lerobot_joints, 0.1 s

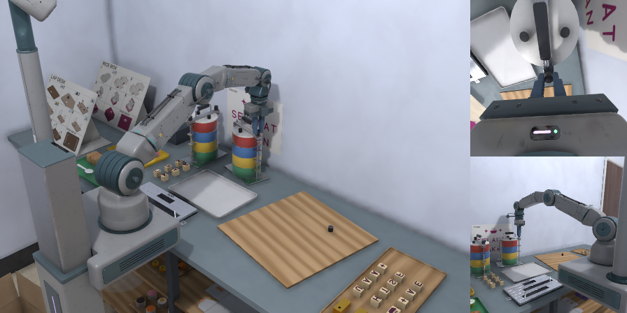R joints -8 61 -6 44 6 76 -72, 754 68 235, 0 0 -100, 97 -25 0, 17. Torso joints 607. Base. Camera -634 -1107 1091, 64 60 -47, 69 -73 1
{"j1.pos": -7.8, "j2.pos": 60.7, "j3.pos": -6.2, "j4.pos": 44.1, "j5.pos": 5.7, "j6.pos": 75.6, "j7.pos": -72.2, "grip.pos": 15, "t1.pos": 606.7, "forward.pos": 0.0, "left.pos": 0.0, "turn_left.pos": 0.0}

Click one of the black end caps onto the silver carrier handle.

{"j1.pos": -7.8, "j2.pos": 61.1, "j3.pos": -6.2, "j4.pos": 44.3, "j5.pos": 5.6, "j6.pos": 75.0, "j7.pos": -72.1, "grip.pos": 0, "t1.pos": 606.7, "forward.pos": 0.0, "left.pos": 0.0, "turn_left.pos": 0.0}
